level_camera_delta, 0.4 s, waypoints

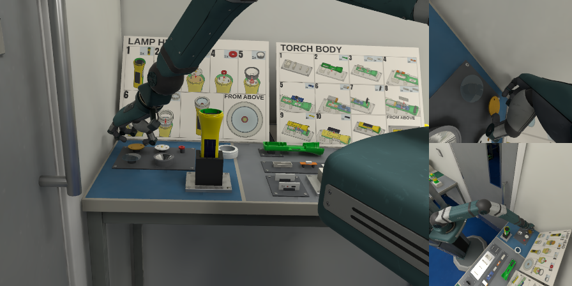R -186 349 925, 12 90 43, -96 0 26, 28, tips 17 17 107, 16 77 108, 6 44 74. Camera 372, 1 34 94, 100 -4 0

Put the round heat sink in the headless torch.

R500512500500500500499t499500500i500500500m500500500
